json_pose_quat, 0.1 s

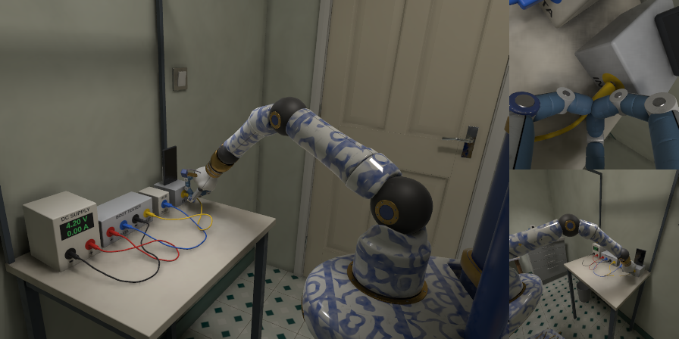R 617 -495 40, 59 -25 -77, 0 -95 31, 1, tips 0 -10 133, 5 3 130, -8 6 134. Base. Camera 288 668 564, 8 -94 -33, -99 -11 5
{"arm": {"position": [0.617, -0.495, 0.040], "rotation": [0.151, 0.939, 0.049, 0.305], "gripper": 0.001, "thumb": [0.000, -0.010, 0.133], "index": [0.005, 0.003, 0.130], "middle": [-0.008, 0.006, 0.134]}, "base": [0.000, 0.000, 0.000]}

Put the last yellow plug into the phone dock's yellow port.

{"arm": {"position": [0.629, -0.497, 0.039], "rotation": [0.151, 0.939, 0.049, 0.306], "gripper": 0.005, "thumb": [0.000, 0.006, 0.121], "index": [-0.010, -0.005, 0.116], "middle": [0.012, -0.007, 0.114]}, "base": [0.000, 0.000, -0.001]}
